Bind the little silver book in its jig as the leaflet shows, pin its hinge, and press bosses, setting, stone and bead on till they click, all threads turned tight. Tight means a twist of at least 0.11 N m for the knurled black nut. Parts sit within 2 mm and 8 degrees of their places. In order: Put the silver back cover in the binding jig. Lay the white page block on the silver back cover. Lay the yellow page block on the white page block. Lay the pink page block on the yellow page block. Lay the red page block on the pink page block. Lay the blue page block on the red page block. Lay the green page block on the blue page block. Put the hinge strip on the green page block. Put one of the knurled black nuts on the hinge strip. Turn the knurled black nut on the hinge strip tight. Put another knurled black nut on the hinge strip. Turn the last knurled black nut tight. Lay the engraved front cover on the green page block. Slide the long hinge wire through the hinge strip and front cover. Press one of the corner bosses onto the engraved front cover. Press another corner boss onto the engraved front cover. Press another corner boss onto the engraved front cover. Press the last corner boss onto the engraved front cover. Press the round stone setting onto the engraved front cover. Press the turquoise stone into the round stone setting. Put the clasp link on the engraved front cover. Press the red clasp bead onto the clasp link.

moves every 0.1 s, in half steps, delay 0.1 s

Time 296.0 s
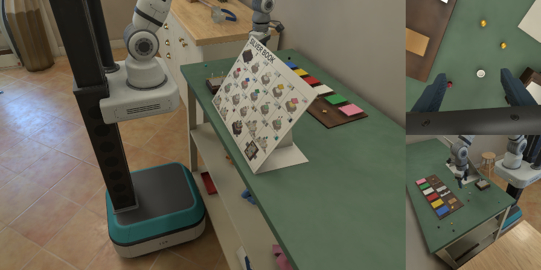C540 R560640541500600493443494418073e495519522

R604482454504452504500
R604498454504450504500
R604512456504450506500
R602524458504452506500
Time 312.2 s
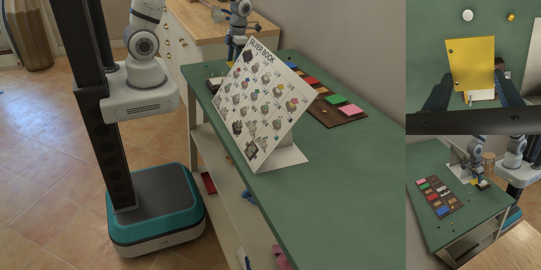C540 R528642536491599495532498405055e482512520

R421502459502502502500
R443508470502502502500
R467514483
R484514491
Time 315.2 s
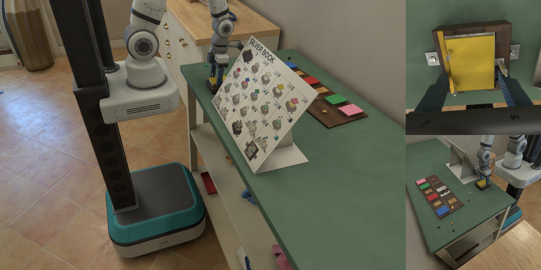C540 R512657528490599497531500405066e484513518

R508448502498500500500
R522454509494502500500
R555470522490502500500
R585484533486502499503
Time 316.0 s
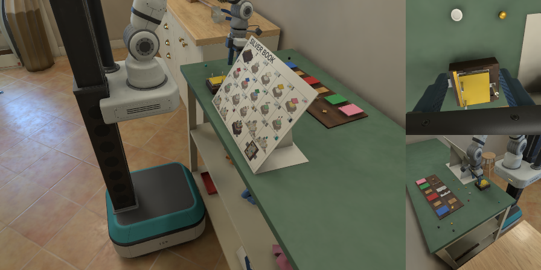C540 R534645536490598485530488405069e487515523

R615498482
R611498468498500496500
R608496456500498494500
R604494450502498494500
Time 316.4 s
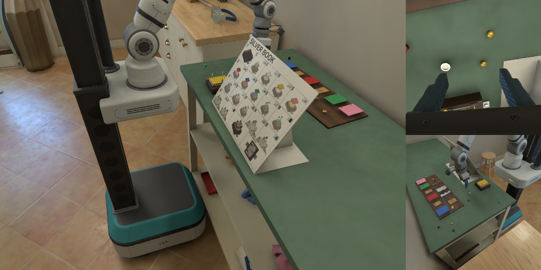C540 R558645534492598480529483406069e500523524

R600492442504498494500
R598492438504498494500
R596492435504498494500
R594492433506498494500
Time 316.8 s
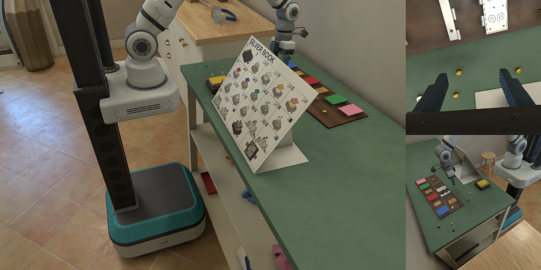C540 R579644522495598483530485406069e510530518

R595494431506498494500
R593496431506498494500
R593498431508496494500
R593500431508496494500
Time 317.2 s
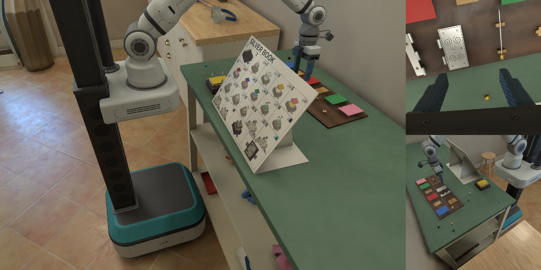C540 R599642508499599487531488406069e520539510

R593506429508496492500
R591512431510496490500
R587522431510494488500
R582534433512492488500
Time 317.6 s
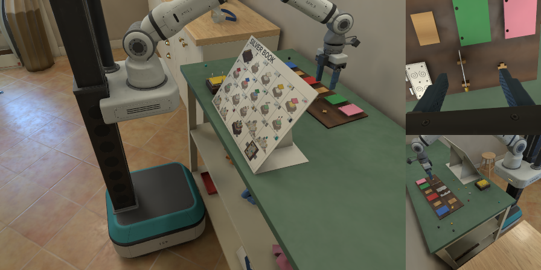C540 R619643494504600495534494406069e530553501

R572544441512492488500
R558550450510494490500
R535542469506496492500
R518532487
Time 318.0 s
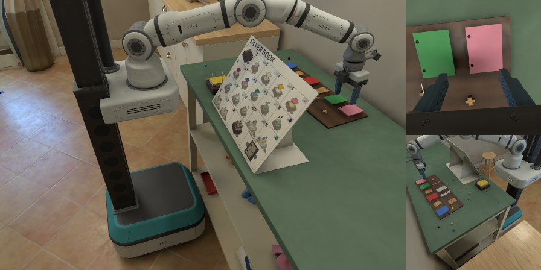C540 R635651481511599504538499408069e538574491

R506516496
R502508498502500498500
hold
hold
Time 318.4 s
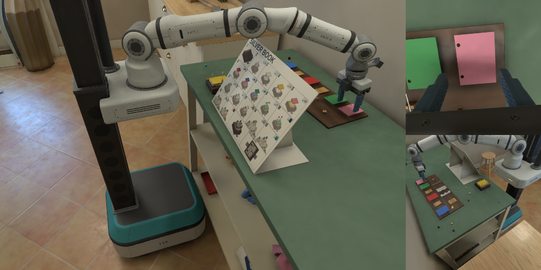C540 R637656479513599505539500408069e540580490

hold
R502496500500500496500
R506492496502500492500
R506490496504500492500
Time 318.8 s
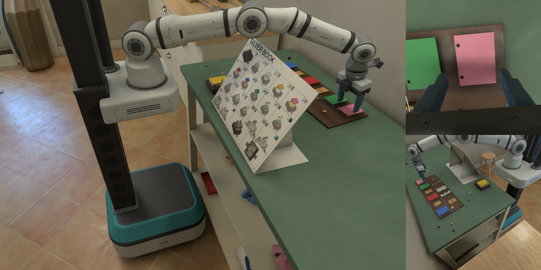C540 R637656479514599506539500408069e539579489

R504494496504500494500
R502496498502500496500
R500498498
hold
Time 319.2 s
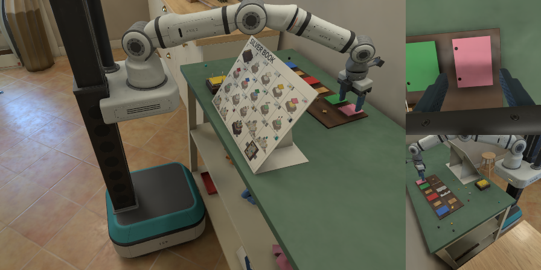C540 R638655478519598508539500408069e538576488

hold
R500500500
hold
R500502500500500500497
R500518500
R500532500
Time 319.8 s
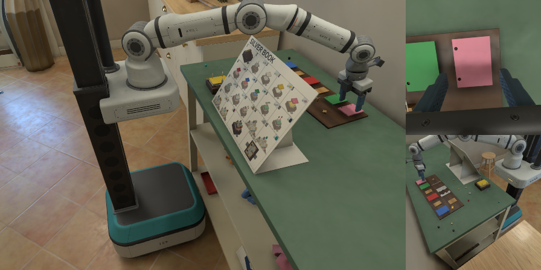C540 R638655478519598508539500408069e538576488

R500532500
R500518500
R498508500
hold
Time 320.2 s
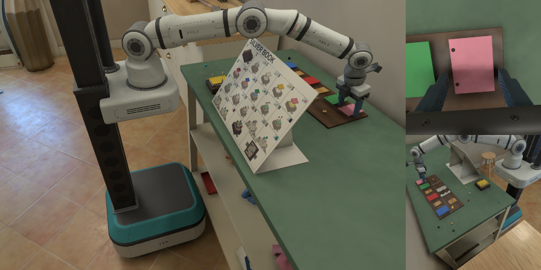C540 R639660478519598508539500408066e539579488

hold
hold
R500498500500500498480
hold
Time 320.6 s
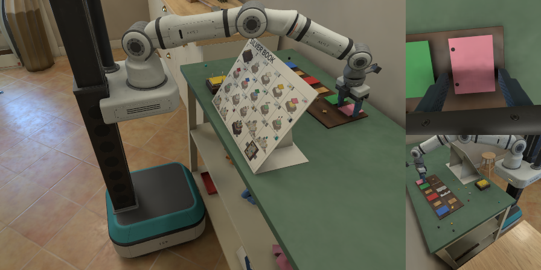C540 R638661478519598508539500408066e539579488

R500498500500500500500
hold
hold
hold
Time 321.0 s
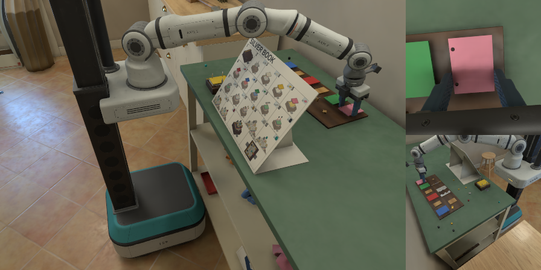C540 R638661478519598508539500408055e539579488

R500498500
R498484500
R496466500
R482444501
R468432505
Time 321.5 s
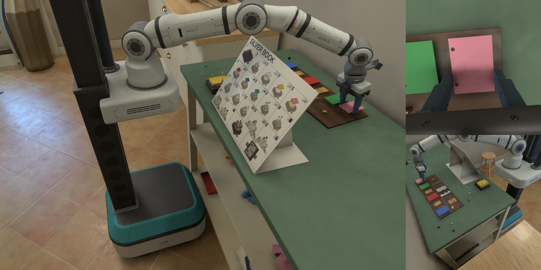C540 R638656478519598508539500408055e539577488

R454418506
R446414508
R442412508
R442414508
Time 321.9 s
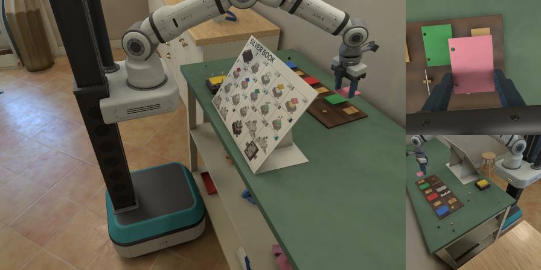C540 R628640480520598508539500408055e531557489

R440414508
R440416508
R446424508
R454436508
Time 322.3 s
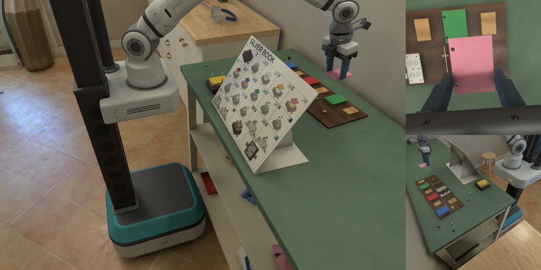C540 R615622482520598508539500408055e519538491

R466454505
R478470503
R490486502
R498494500
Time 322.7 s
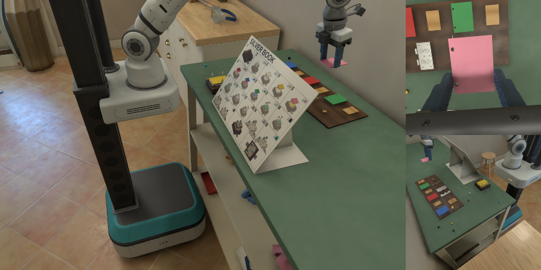C540 R609613483519598508539500408055e511530493

hold
hold
hold
R500506500e500506500
R500516500e500516500
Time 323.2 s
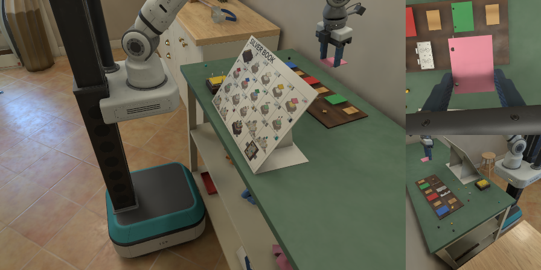C540 R609613482519598508539500408055e510529493

R500530500e500530500
R500540500e500538500
R498550500e500542500
R500548500e500542500
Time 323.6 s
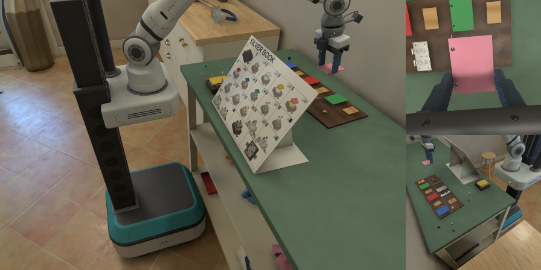C540 R609620482519598508539500408055e510535493

R500542500e500542500
R500542500e500542500
R500540500e500542500
R500542500e500542500
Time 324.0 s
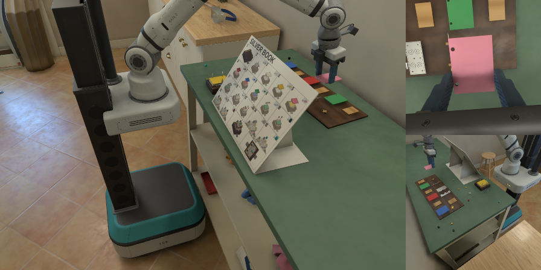C540 R609630483519598508539500408055e511544493

R500542500e500542500
R498540500e498540500
R500538500e498540500
R500540500e500540500
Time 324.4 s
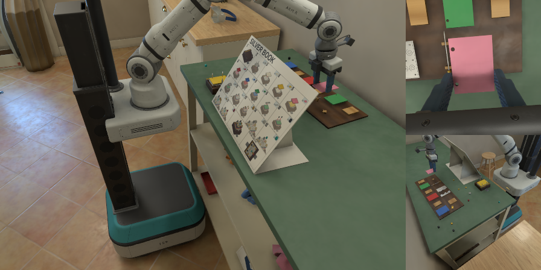C540 R609639483519598508539500408055e511553493

R500540500e500540500
R500538500e498540500
R498538500e498542500
R500542500e500544500
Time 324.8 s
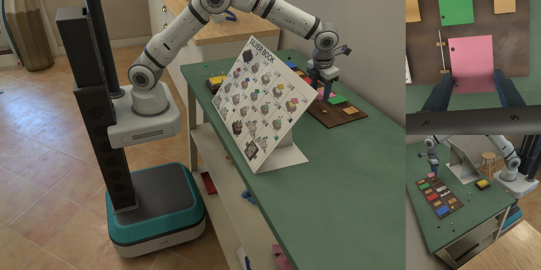C540 R609647483519598508539500408055e511561493

R500544500e500544500
R500538500e498542500
R500526500e496536500
R500512500e498520500
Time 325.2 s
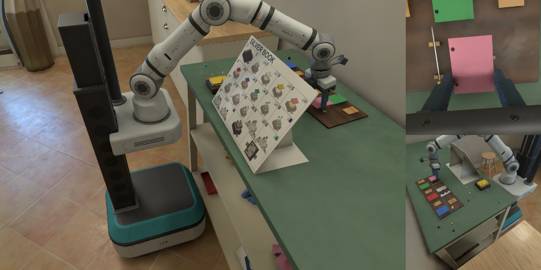C540 R609656483519598508539500408055e511571493

hold
hold
hold
hold
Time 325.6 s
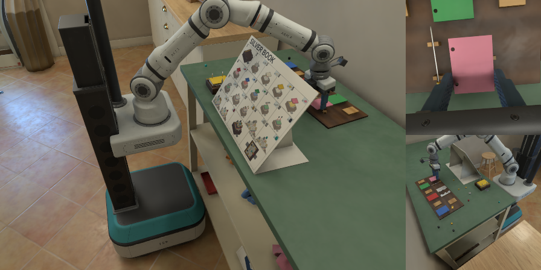C540 R609657483519598508539500408055e510573493

R498496502
R491482514496504502500
R485466529490506506500
R474448551486510509500
